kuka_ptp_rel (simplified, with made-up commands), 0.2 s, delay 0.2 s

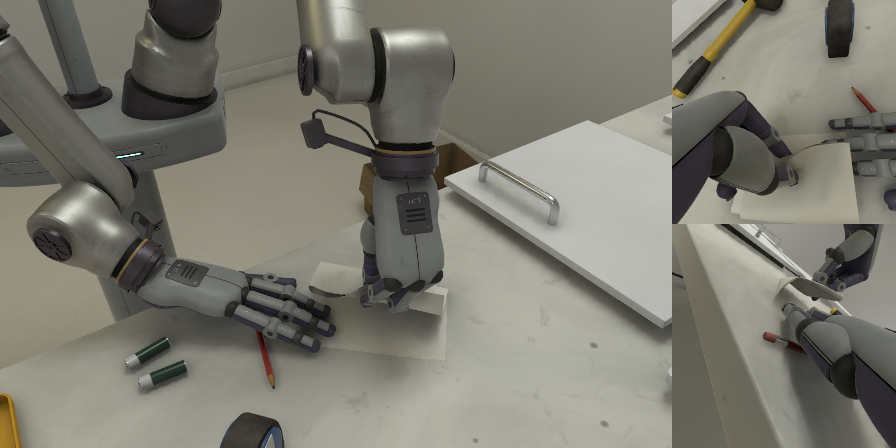R joints -35 76 92 -30 -27 -6, 514 250 691, 14 27 -95, 37 88 30, 33, tips 61 115 82, 33 158 105, 5 171 110, -22 162 105. L joints 16 42 87 -17 31 3, 556 398 784, -32 -18 -93, -94 -9 34, 0, tips 15 -42 138, 23 -54 138, 5 -33 84, -11 -28 70. Camera 1000 293 1222, -79 12 -60, 18 98 -4

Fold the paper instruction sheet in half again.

R: GRIP(18.7)
L: PTP_REL {A1 0.18, A2 0.36, A3 0.14, A4 1.14, A5 -1.88, A6 -1.78}
L: SET_thumb({thumb_x -0.4, thumb_y 8.1, thumb_z 3.0})
L: SET_index({index_x 0.8, index_y -8.9, index_z 2.8})
L: SET_middle({middle_x 0.0, middle_y -1.2, middle_z 8.3})
L: SET_ring({ring_x -0.1, ring_y -1.1, ring_z 8.3})
